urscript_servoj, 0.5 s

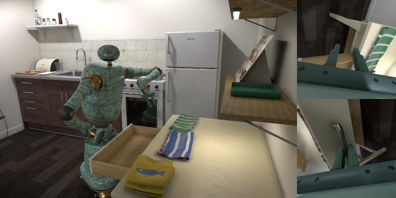R joints 26 71 -108 126 -40 -98 66, 272 -313 682, 89 1 -45, -45 0 -89, 10. L joints 104 40 -104 141 84 -105 47, 432 137 849, 47 -1 -88, 88 -1 47, 34. Torso joints 215. Base. Camera 1041 -1479 1392, -36 89 -27, 93 37 -2
servoj([0.4543, 1.2460, -1.8873, 2.1945, -0.7005, -1.7031, 1.1462]) # right
rq_move(232) # right
servoj([1.8096, 0.7049, -1.8185, 2.4608, 1.4731, -1.8394, 0.8238]) # left
rq_move(176) # left
set_torso([0.215])
set_base([0.000, 0.000, 0.0000])

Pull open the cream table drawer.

servoj([0.3713, 1.2463, -1.9025, 2.1850, -0.7397, -1.7828, 1.2048]) # right
rq_move(237) # right
servoj([1.8100, 0.7040, -1.8190, 2.4626, 1.4732, -1.8409, 0.8270]) # left
set_base([0.000, 0.000, -0.0002])
